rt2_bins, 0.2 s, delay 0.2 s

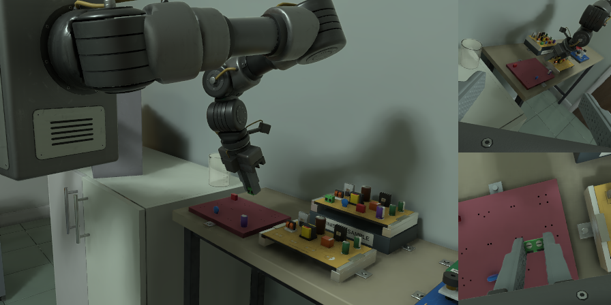R 514 -208 103, 43 -9 -90, -22 -97 0, 21. L 387 314 332, 42 -87 -28, -86 -47 17, 110. Base. Camera -278 -702 387, 79 57 -21, 59 -81 3

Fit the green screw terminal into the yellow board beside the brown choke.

0 108 94 121 128 128 128 218 128 128 128 128 128 128 0 128 128 128
